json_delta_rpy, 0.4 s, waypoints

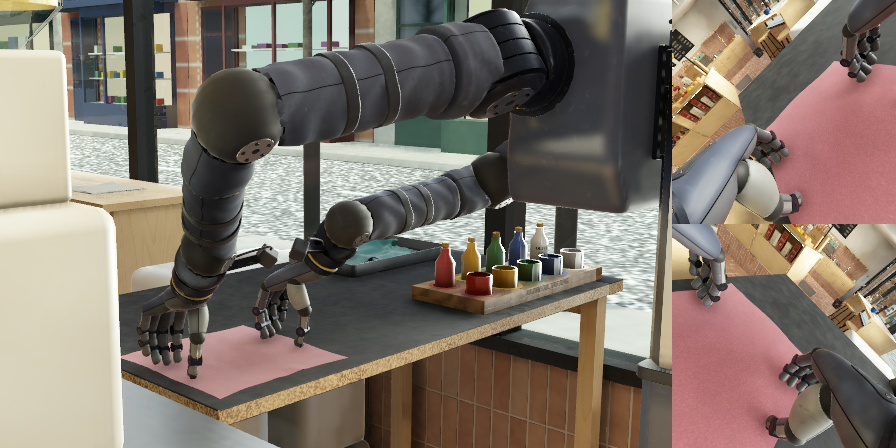R 482 196 17, 6 1 -100, 98 21 6, 48, tips 14 15 124, 21 78 125, 4 78 125, -13 79 122, -28 81 109. L 478 389 17, 6 0 -100, -98 17 -6, 48, tips 14 -15 124, 21 -78 125, 4 -78 125, -13 -79 122, -28 -81 109. Base. Camera -577 1109 430, 71 -69 -17, -70 -72 0

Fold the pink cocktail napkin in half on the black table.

{"right": {"position": {"x": 2.0, "y": 0.2, "z": -2.4}, "grip": 0.45, "thumb": {"thumb_x": 1.0, "thumb_y": 5.2, "thumb_z": -0.7}, "index": {"index_x": 0.0, "index_y": -2.0, "index_z": 0.0}, "middle": {"middle_x": 0.0, "middle_y": -1.5, "middle_z": -0.5}, "ring": {"ring_x": 0.0, "ring_y": -6.0, "ring_z": 0.0}, "little": {"little_x": 0.0, "little_y": -6.0, "little_z": 0.0}}, "left": {"position": {"x": 2.0, "y": 0.2, "z": -3.5}, "rotation": {"roll": 0.0, "pitch": 0.1, "yaw": 0.1}, "grip": 0.45, "thumb": {"thumb_x": 0.9, "thumb_y": -5.1, "thumb_z": -0.2}, "index": {"index_x": 0.0, "index_y": 2.5, "index_z": 0.0}, "middle": {"middle_x": 0.0, "middle_y": 1.5, "middle_z": 0.0}, "ring": {"ring_x": 0.0, "ring_y": 6.0, "ring_z": 0.0}, "little": {"little_x": 0.0, "little_y": 6.0, "little_z": 0.0}}, "base": {"forward": -0.1, "left": 0.0, "turn_left": 0.0}}
